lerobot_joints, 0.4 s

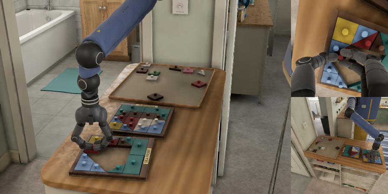R joints 89 4 -117 72 -64 7 -35, 828 84 25, 1 0 -100, -97 -26 -1, 2, tips 0 -15 158, 15 11 160, -15 9 159. Torso joints 838. Base. Camera 439 1244 777, 15 -90 -42, -99 -16 -2
{"j1.pos": 89.0, "j2.pos": 3.7, "j3.pos": -116.8, "j4.pos": 71.9, "j5.pos": -64.4, "j6.pos": 6.7, "j7.pos": -34.8, "grip.pos": 2, "thumb_x.pos": 0.0, "thumb_y.pos": -14.8, "thumb_z.pos": 157.9, "index_x.pos": 15.2, "index_y.pos": 11.0, "index_z.pos": 159.8, "middle_x.pos": -15.2, "middle_y.pos": 9.3, "middle_z.pos": 159.1, "t1.pos": 837.9, "forward.pos": 0.0, "left.pos": 0.0, "turn_left.pos": 0.0}

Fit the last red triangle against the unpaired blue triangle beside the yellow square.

{"j1.pos": 88.6, "j2.pos": 3.6, "j3.pos": -117.0, "j4.pos": 71.2, "j5.pos": -64.1, "j6.pos": 6.6, "j7.pos": -35.2, "grip.pos": 0, "thumb_x.pos": 0.0, "thumb_y.pos": -12.8, "thumb_z.pos": 156.9, "index_x.pos": 15.2, "index_y.pos": 9.7, "index_z.pos": 159.3, "middle_x.pos": -15.2, "middle_y.pos": 8.3, "middle_z.pos": 158.7, "t1.pos": 837.9, "forward.pos": 0.0, "left.pos": 0.0, "turn_left.pos": 0.0}
